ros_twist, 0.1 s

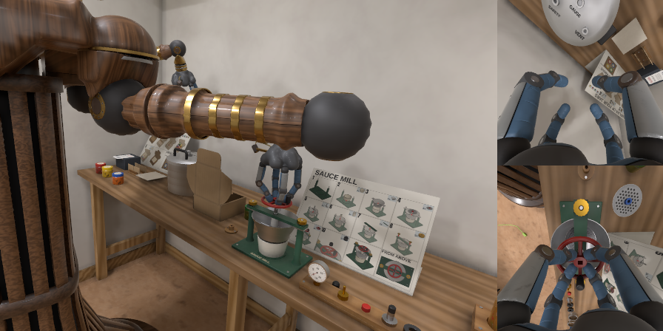R 535 -292 986, -1 1 -100, 85 -53 -1, 25, tips 0 -22 178, 23 1 178, 0 23 179, -22 1 178. L 607 545 1229, 29 17 -94, -93 -17 -32, 69, tips 0 45 179, 45 0 179, 0 -44 179, -44 0 178. Base. Camera -72 -902 1304, 60 76 -25, 80 -60 8

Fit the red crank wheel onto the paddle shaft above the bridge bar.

right_twist: {linear: {x: 0.004, y: -0.011, z: -0.012}, angular: {x: 0.00, y: 0.00, z: 0.00}}
right_gripper: {position: 0.010}
right_thumb: {thumb_x: 0.000, thumb_y: 0.000, thumb_z: 0.000}
right_index: {index_x: 0.000, index_y: 0.000, index_z: 0.000}
right_middle: {middle_x: 0.000, middle_y: 0.000, middle_z: 0.000}
right_ring: {ring_x: 0.000, ring_y: 0.000, ring_z: 0.000}
left_twist: {linear: {x: 0.003, y: -0.001, z: -0.001}, angular: {x: 0.00, y: 0.00, z: 0.00}}
left_gripper: {position: 0.069}
left_thumb: {thumb_x: 0.000, thumb_y: 0.000, thumb_z: 0.000}
left_index: {index_x: 0.000, index_y: 0.000, index_z: 0.000}
left_middle: {middle_x: 0.000, middle_y: 0.000, middle_z: 0.000}
left_ring: {ring_x: 0.000, ring_y: 0.000, ring_z: 0.000}
cmd_vel: {linear: {x: 0.000, y: 0.000}, angular: {z: 0.00}}
